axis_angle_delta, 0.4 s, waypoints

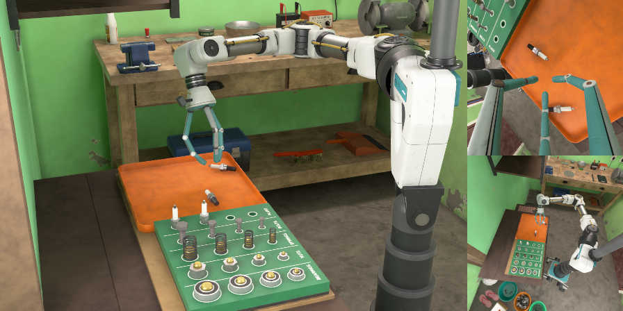R 505 -254 91, -21 38 -90, 42 -79 -44, 35, tips 0 -24 200, 21 12 199, -21 12 199. Base. Camera 401 1334 825, 3 -91 -41, -100 -3 -1

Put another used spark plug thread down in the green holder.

position: -0.4 -6.4 -1.6; rotation: -0.57 -0.01 -0.82 28.8; gripper: 3.5; thumb: 0.0 0.0 0.0; index: 0.0 0.0 0.0; middle: 0.0 0.0 0.0
base: 0.0 0.0 0.0
